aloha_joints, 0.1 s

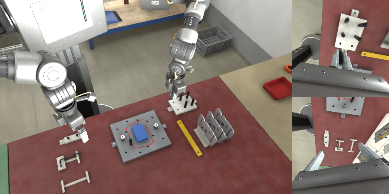R joints 116 24 -122 118 -61 12 -93, 464 -185 229, 0 0 -100, 100 6 -1, 110. L joints 94 36 -121 102 -61 -3 48, 500 289 81, 0 0 -100, 96 -29 0, 11. Torso joints 850. Camera 914 -245 911, -47 40 -79, 63 78 2
[1.639, 0.630, -2.116, 1.783, -1.064, -0.052, 0.833, 0.10, 2.025, 0.415, -2.127, 2.059, -1.068, 0.209, -1.627, 1.00, 0.850]

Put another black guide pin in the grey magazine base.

[1.661, 0.510, -2.081, 1.809, -1.103, -0.027, 0.977, 0.00, 2.023, 0.417, -2.129, 2.055, -1.068, 0.208, -1.633, 1.00, 0.851]
